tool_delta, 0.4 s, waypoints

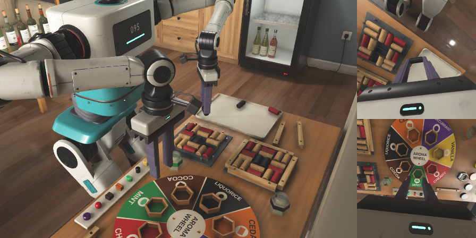R -46 501 552, 0 100 0, -59 0 -81, 40. L 97 597 995, 0 100 0, -15 0 99, 44. Base. Camera 668, -1 55 84, 100 1 0

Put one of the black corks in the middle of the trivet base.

R500500500500500500500 L543413502501500556493 B500500500
